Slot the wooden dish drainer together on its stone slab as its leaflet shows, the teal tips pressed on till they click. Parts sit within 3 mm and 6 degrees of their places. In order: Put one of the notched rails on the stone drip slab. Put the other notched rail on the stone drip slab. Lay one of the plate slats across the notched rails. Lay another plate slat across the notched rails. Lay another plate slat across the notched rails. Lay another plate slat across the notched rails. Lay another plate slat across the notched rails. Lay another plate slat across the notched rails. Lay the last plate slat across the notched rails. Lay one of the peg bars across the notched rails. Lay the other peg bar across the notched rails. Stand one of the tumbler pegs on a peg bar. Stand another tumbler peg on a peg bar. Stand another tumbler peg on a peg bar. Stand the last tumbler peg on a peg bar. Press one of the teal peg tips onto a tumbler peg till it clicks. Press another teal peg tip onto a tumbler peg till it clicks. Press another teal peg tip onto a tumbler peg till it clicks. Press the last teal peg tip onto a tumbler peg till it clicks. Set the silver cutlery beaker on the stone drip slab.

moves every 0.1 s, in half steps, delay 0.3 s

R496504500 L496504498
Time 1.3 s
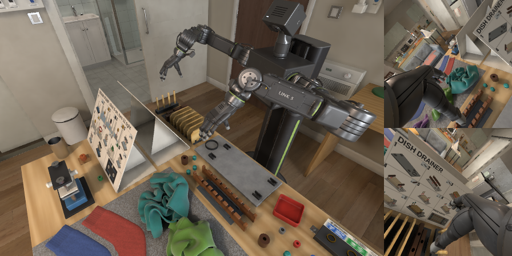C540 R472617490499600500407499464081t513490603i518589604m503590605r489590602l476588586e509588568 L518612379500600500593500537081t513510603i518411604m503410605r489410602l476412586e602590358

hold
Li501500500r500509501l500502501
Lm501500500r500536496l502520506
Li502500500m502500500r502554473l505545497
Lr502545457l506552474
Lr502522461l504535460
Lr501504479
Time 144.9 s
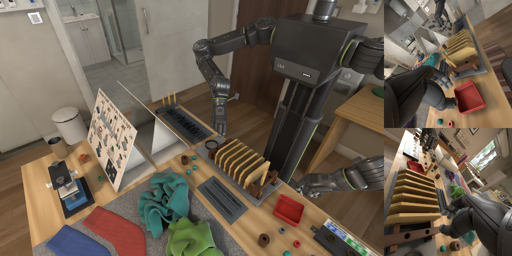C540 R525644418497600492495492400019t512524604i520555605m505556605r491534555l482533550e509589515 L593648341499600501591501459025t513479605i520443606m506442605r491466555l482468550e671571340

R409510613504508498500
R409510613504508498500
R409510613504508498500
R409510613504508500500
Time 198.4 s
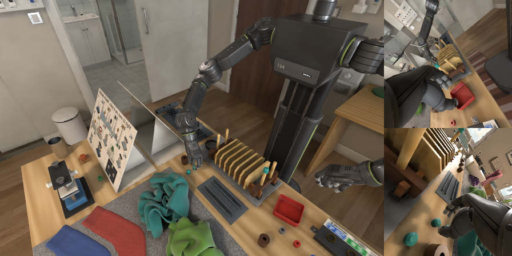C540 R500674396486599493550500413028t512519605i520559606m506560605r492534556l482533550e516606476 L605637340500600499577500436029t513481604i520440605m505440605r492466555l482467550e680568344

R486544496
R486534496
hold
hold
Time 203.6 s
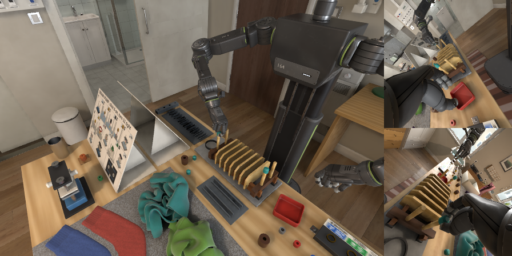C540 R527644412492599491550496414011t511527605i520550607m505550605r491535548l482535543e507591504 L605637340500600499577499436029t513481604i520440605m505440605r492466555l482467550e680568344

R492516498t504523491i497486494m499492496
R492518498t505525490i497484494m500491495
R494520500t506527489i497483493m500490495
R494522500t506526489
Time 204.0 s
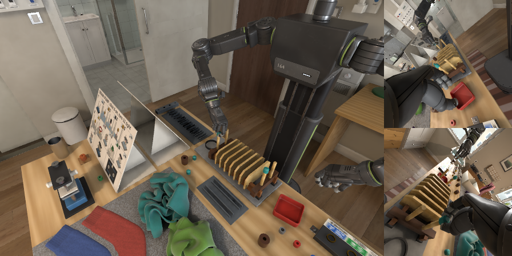C540 R527644412492599491550496414010t510527605i520550606m505550605r491536547l482535543e507591504 L605637340500600499577499436029t513481604i520440605m505440605r492466555l482467550e680568344

R494522500
hold
hold
hold
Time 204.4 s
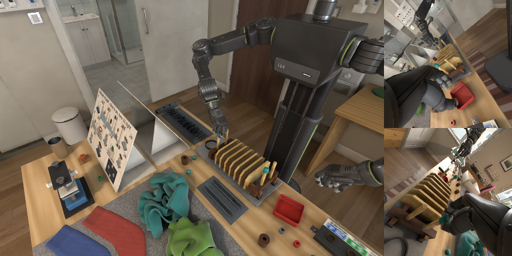C540 R527646412492599491550496414009t510528604i520550606m505549604r491536547l482535543e508592504 L605637340500600499577499436029t513481604i520440605m505440605r492466555l482467550e680568344

R494510498t503513496i498491497m500495498
R492506498t501500500i500499500m500499500
Rt500499500i500501500m500501500
R492502498t500499500i500502500m500502500
R494486500t500499500i500503500m500502500
R494470498500502500500t500498500i500503500m500503500
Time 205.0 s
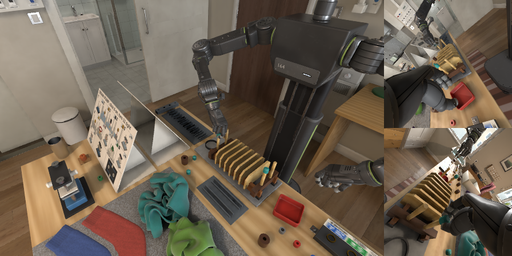C540 R527646412492599491550496414011t510526605i520551607m504550605r491536547l482535543e508592504 L605637340500600499577499436029t513481604i520440605m505440605r492466555l482467550e680568344

R490472496500506500500t501493500i499509499m500509500r500498502l500499502
R482486490500510498500t502493500i499507499r500499503l500499503
R470510482500520498500t502495500m501505500r500498506l501498504
R458528476502530496500r500500504l500499502e500498508
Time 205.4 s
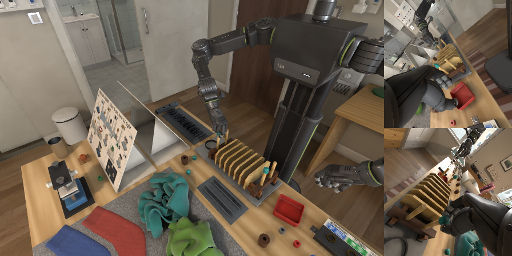C540 R527643412492599491550496413016t510524605i520554607m504553605r491536547l482535543e507590504 L605637340500600499577499436029t513481604i520440605m505440605r492466555l482467550e680568344

R450540470502540496500t501500500i501500500r500500502l501498503
R446546468502544494500r500500502
R444550466502546496500i500499500l501499502
R444552466502546496500
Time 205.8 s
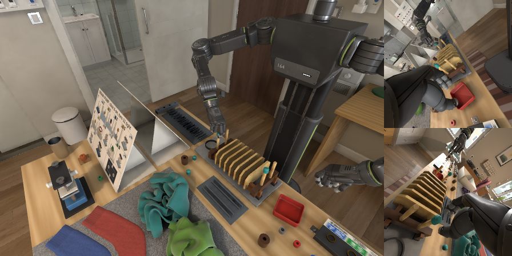C540 R522644410493599493539496408028t512519605i519560606m505559605r491534552l482533547e507591502 L605637340500600499577499436029t513481604i520440605m505440605r492466555l482467550e680568344

R442552466502546496500r500500502
R442550466500546496500l500501501
R442552466500548496500
R442552466500548496500
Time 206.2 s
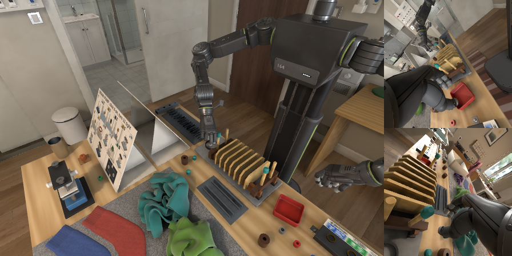C540 R514651404494600496513497401028t512519605i520560606m505559605r491534554l482532549e508596497 L605637340500600499577499436029t513481604i520440605m505440605r492466555l482467550e680568344

R444554464502548496500
R442552464502546496500
R444554464502546496500
R444552464502546496500
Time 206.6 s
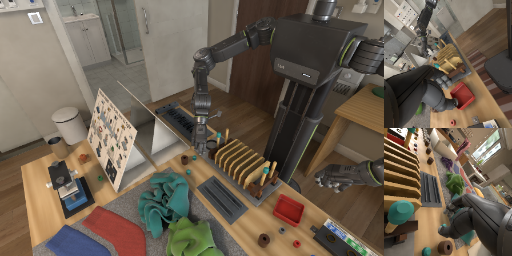C540 R506659399496600497486497401028t512519605i520559606m505559605r491534556l482533550e511601491 L605637340500600499577499436029t513481604i520440605m505440605r492466555l482467550e680568344

R448550468502546496500
R454546472502542496500
R464550478502530498500
R472554484
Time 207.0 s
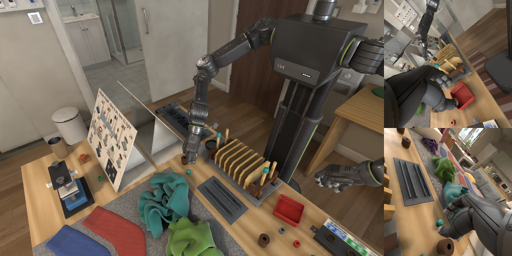C540 R498666393499600499460499408028t512519605i520559606m505559605r491534556l482533550e515606482 L605637340500600499577499436029t513481604i520440605m505440605r492466555l482467550e680568344

R482544488
R488528492
hold
hold
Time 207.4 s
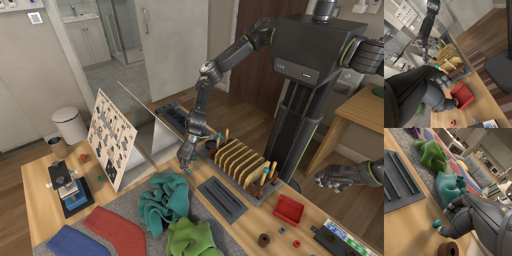C540 R493673390500600500446500416028t512519605i520559606m505559605r491534556l482533550e519609475 L605637340500600499577499436029t513481604i520440605m505440605r492466555l482467550e680568344

hold
hold
hold
hold
R494508498
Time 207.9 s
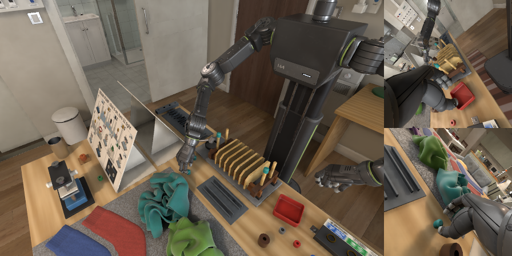C540 R492675390500600500446500416028t512519605i520559606m505559605r491534556l482533550e519610475 L605637340500600499577499436029t513481604i520440605m505440605r492466555l482467550e680568344

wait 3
R494522496
R494534496
R494542496
R494542496
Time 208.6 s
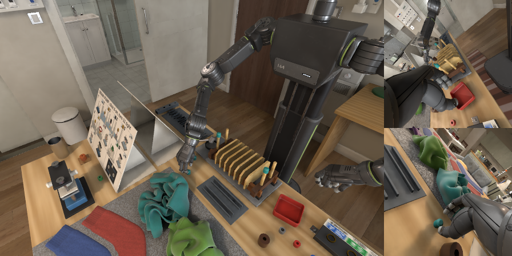C540 R492675390500600500446500416028t512519605i520559606m505559605r491534556l482533550e519610475 L605637340500600499577499436029t513481604i520440605m505440605r492466555l482467550e680568344

R494532496
hold
hold
hold
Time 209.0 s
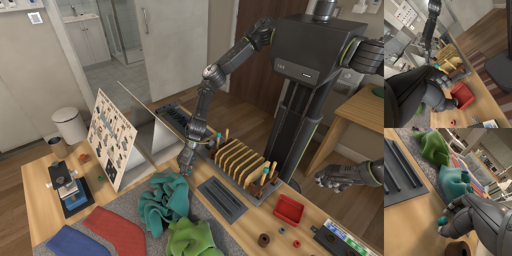C540 R493680390500600500446500416028t512519605i520559606m505559605r491534556l482533550e521612473 L605637340500600499577499436029t513481604i520440605m505440605r492466555l482467550e680568344

hold
R490512494t500506500i500494500m500496501
hold
R490512494t500506500i500494500m500495500
Rt500506500i500494500m500494500
R492510494t500505500i500494500m500494500
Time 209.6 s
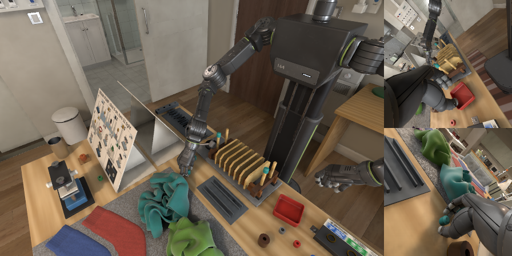C540 R493681390500600500446500416023t512521605i520557606m505558605r491534556l482533550e522612473 L605637340500600499577499436029t513481604i520440605m505440605r492466555l482467550e680568344

Rt500502500i500497500m500494500
Rt501500499i500499499
R492506496t501508498i499495499m500498499
R494486496t502513496i499494498m500497498r500500498l500500498e478488544
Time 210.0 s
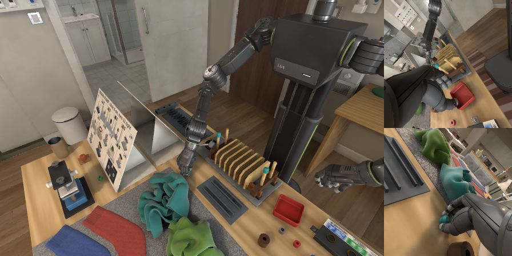C540 R492681390500600500446500416013t512526605i520552606m506551606r491534556l482533550e522612472 L605637340500600499577499436029t513481604i520440605m505440605r492466555l482467550e680568344

R500464494500498498500t501513497l501500498
R518450490500492498500i499494498r500500497
R542450486500484498500i499493498m499496498l501500498
R570450483500474498500t501512496i499492497m499495497r500500498
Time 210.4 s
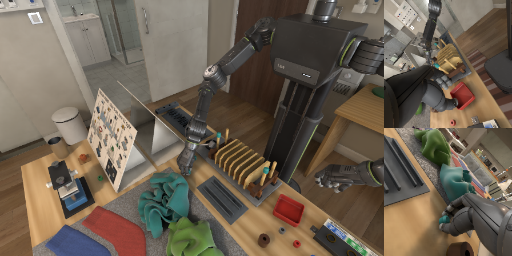C540 R492680390500600500446500416012t512526605i520551606m506550606r491534555l482533549e520610474 L605637340500600499577499436029t513481604i520440605m505440605r492466555l482467550e680568344

R594452477498466500500t501513496m499494497r500500498l500500498
R608452473498462500500i498491497r500500498l500500498
R616452471498460498500t502513496i498492498r500500498e486486522
R616450471500460498500r500500498l500501498
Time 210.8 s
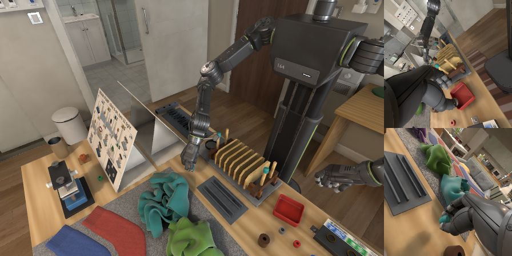C540 R501670388500600500454500411011t512527605i521551606m505550605r492534552l483533547e518608478 L605637340500600499577499436029t513481604i520440605m505440605r492466555l482467550e680568344

R616450473500458498500
R616452473500458498500r500501498
R618450471498458498500
R618450471500460498500
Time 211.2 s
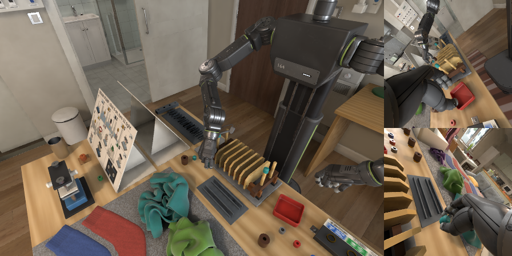C540 R521661384499600498475498403010t512527605i520551606m505550605r492534550l482534545e516606477 L605637340500600499577499436029t513481604i520440605m505440605r492466555l482467550e680568344

R618450471498460498500r500501498l500501499
R618450471500460498500e504482458
R616450471498460498500
R616450471500460498500
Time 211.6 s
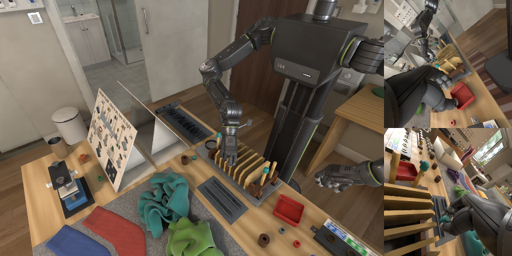C540 R541652379500600498498498400010t512527605i520551606m505550605r492535548l482534544e517604472 L605637340500600499577499436029t513481604i520440605m505440605r492466555l482467550e680568344

R612452473500460498500
R598460477500464500500
R578472481498470500500
R552496486498480500500
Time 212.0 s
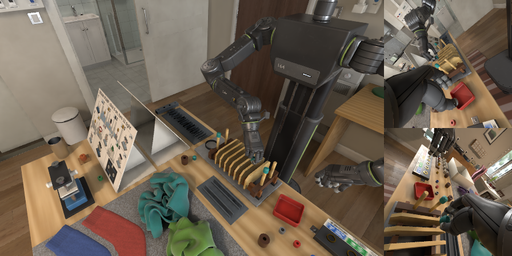C540 R561643375501600497520497402010t512527605i520551606m505550605r492536547l482535543e519601462 L605637340500600499577499436029t513481604i520440605m505440605r492466555l482467550e680568344

R528518492500490498500
R510524496
hold
hold
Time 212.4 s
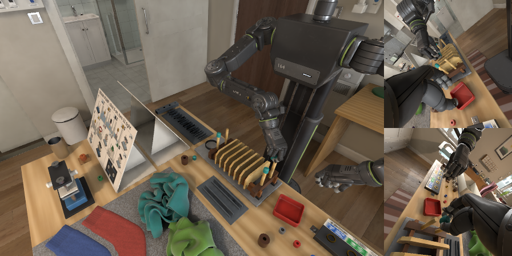C540 R574639372501600496535496407010t512527605i520551606m505550605r492536547l482535543e522601457 L605637340500600499577499436029t513481604i520440605m505440605r492466555l482467550e680568344

hold
hold
R498508496
R498510496
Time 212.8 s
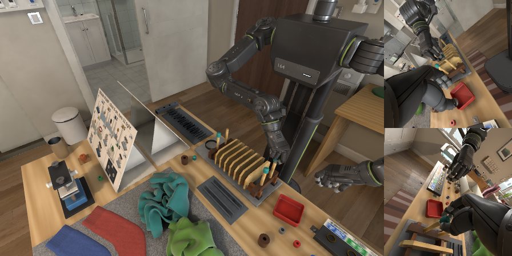C540 R575641372502600496536496407010t512527605i520551606m505550605r492536547l482535543e523601456 L605637340500600499577499436029t513481604i520440605m505440605r492466555l482467550e680568344

R498512496
R496512498
R496514498t501513496i498491497r500501500
R496514498
R496514498
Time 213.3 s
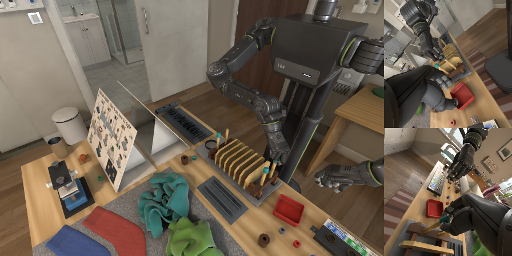C540 R575642372502600496536496407010t512527605i520551606m505550605r492536547l482535543e523602456 L605637340500600499577499436029t513481604i520440605m505440605r492466555l482467550e680568344

R498514498
hold
Rt501513496m501495499
hold
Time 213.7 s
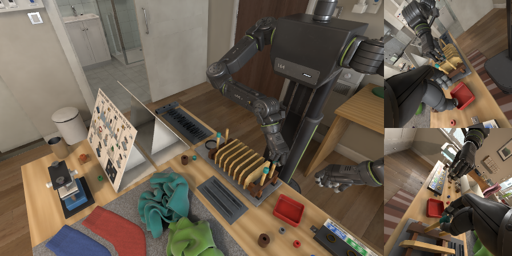C540 R575643372502600496536496407010t512527605i520550606m505550605r492536547l482535543e524603457 L605637340500600499577499436029t513481604i520440605m505440605r492466555l482467550e680568344

hold
hold
hold
R494506498
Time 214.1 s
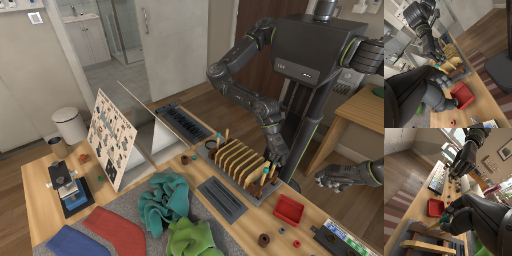C540 R575644372502600496536496407011t512527605i520550606m506551606r492536547l482535543e524603457 L605637340500600499577499436029t513481604i520440605m505440605r492466555l482467550e680568344

hold
hold
hold
R496506496t502516495i498490496m499493497
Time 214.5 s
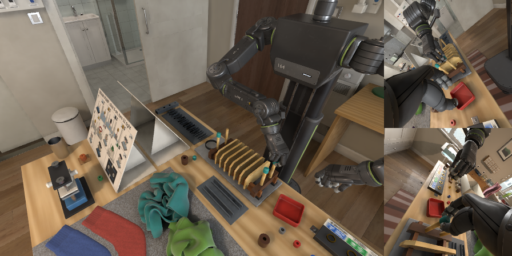C540 R575644372502600496536496407011t512527605i520550606m506551606r492536547l482535543e524603457 L605637340500600499577499436029t513481604i520440605m505440605r492466555l482467550e680568344

R496508496t503523491i497486494m499489495
R498512496t504525489i497485493m499488494
R498516498t504526489
R496518498
R496520498
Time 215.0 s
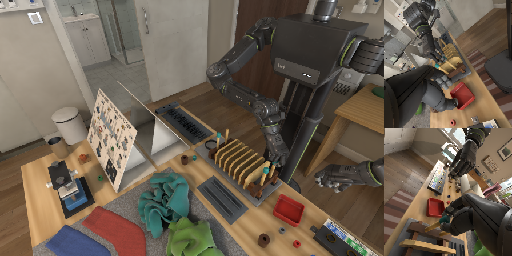C540 R575644372502600496536496407010t511527605i520550606m505550606r492536547l482535543e524603457 L605637340500600499577499436029t513481604i520440605m505440605r492466555l482467550e680568344

R496520498
R496522498
hold
hold
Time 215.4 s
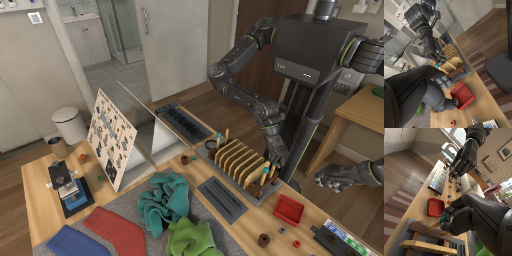C540 R575646372502600496536496407009t511528604i520549605m505550605r492536547l482535543e524604457 L605637340500600499577499436029t513481604i520440605m505440605r492466555l482467550e680568344

hold
R496510500t502513496i499493498m500494498
R496506498t500499500i500499500m500499500
R496504498i500501500m500501500
R496500498t500499500i499502500m500502500
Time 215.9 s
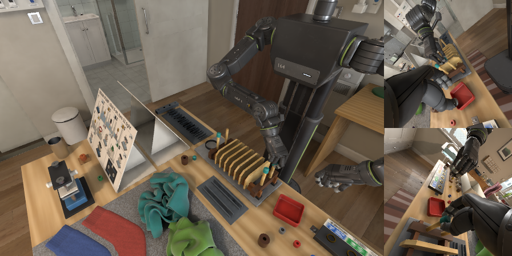C540 R575646372502600496536496407010t511528604i520550605m505550605r492536547l482535543e525604457 L605637340500600499577499436029t513481604i520440605m505440605r492466555l482467550e680568344

R498484498t500499500i499502500m500503500
R494464500500498500500t500498500i500503500m500503500
R484454506t501492499i500508499m500509499r500498502l500500501e478470504
R466458514500496502500t501494500m500507500r500499503l500498505
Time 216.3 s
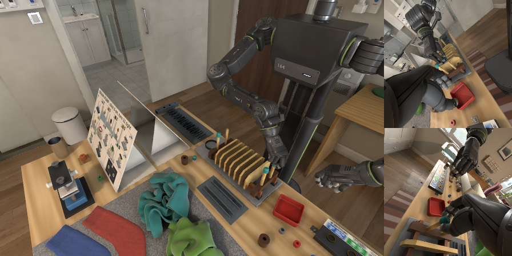C540 R575646372502600496536496407015t511525605i520552606m505552606r492536547l482535543e524604457 L605637340500600499577499436029t513481604i520440605m505440605r492466555l482467550e680568344

R440482530500492504500i500505500m500505500r500498506l500499504
R412508541500488504500r500500504l500499502
R392528553500486506500r500500502l501499502
R382536557500486506500r500500502l501499502
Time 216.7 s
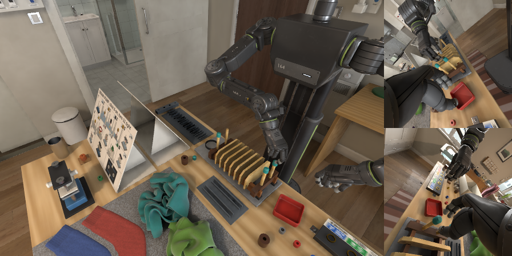C540 R571638374500600496538496407028t512519605i520559605m505560605r492535550l482533546e520599459 L605637340500600499577500436029t513481604i520440605m505440605r492466555l482467550e680568344

R380538559500486506500
R380540559500486506500
R378540561500484506500t501501500r500500502l500500501
R376540561500484508500l500500501
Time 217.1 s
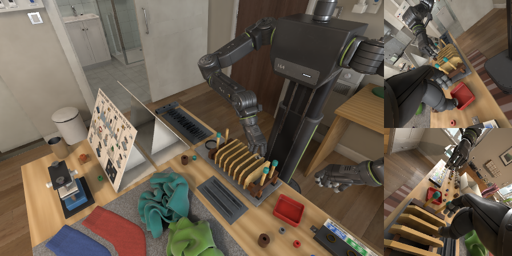C540 R552643383497600495545497411029t512518605i520560605m505560605r492534554l482533549e513598472 L605637340500600499577499436029t513481604i520440605m505440605r492466555l482467550e680568344

R376540561500486508500
R376540559500486508500
R374540559500486506500r500499500e489486576
R374540561498486508500e491486570
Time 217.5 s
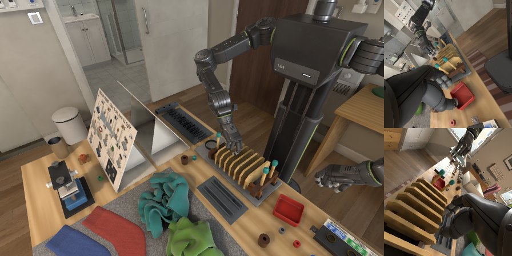C540 R533649394494600494552498415028t513519605i520560605m505560605r492534555l482533550e510597484 L605637340500600499577499436029t513481604i520440605m505440605r492466555l482467550e680568344

R376544561498484508500
R382552557498484508500
R400576545500488506500
R424598531
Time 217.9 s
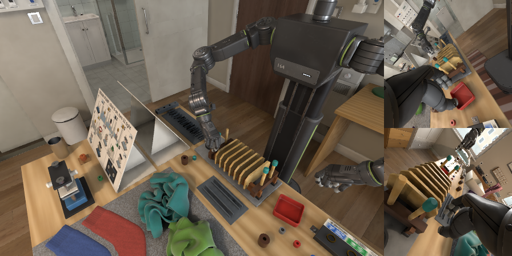C540 R513655404491599492559499420028t513519605i520560605m505560605r492533555l482533550e509597492 L605637340500600499577499436029t513481604i520440605m505440605r492466555l482467550e680568344

R452604516502498504500
R472590506
R486562500
hold
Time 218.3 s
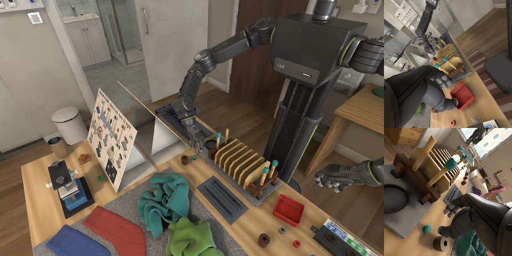C540 R500668411489599491564500423028t513519605i520560605m505560605r492533555l482533550e512602491 L605637340500600499577499436029t513481604i520440605m505440605r492466555l482467550e680568344

hold
hold
hold
R490520494
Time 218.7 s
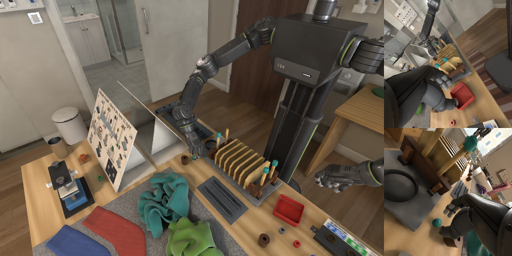C540 R500675411488599491563501423028t513519605i520560605m505560605r492533555l482533550e514605489 L605637340500600499577499436029t513481604i520440605m505440605r492466555l482467550e680568344

R488532494
R488542494
R490542494
R490532496
hold
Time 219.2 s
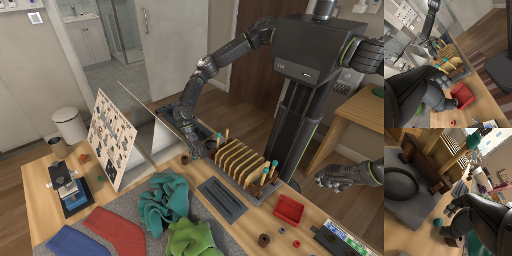C540 R500677411488599491563501423028t513519605i520560605m505560605r492533555l482533550e515607487 L605637340500600499577499436029t513481604i520440605m505440605r492466555l482467550e680568344

hold
hold
hold
hold
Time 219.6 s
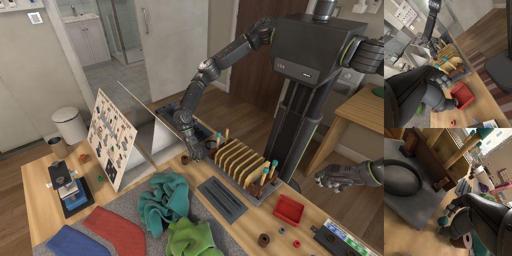C540 R500681411488599491563501423028t513519605i520560605m505560605r492533555l482533550e516608486 L605637340500600499577499436029t513481604i520440605m505440605r492466555l482467550e680568344

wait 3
R490508498t500506500i500495500m500495500
R490510498e486486540
Rt500506500i500495500m500495500
Rt500505500i500495500m500494500
Rt500505500i500495500m500495500
Rt500505500i500494500m500494500
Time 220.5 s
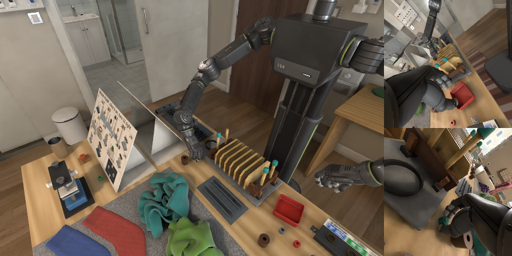C540 R500681411488599491563501423018t513524605i520555605m505555605r492533555l482533550e516608486 L605637340500600499577499436029t513481604i520440605m505440605r492466555l482467550e680568344

Rt500503499i500498499m500499499
R490506498t501508497i499497498m500497498r500500499
R490484498t501513495i499496498m499496497r500500497l500500498
R490456498t501514495i499494498m499495497l501500498
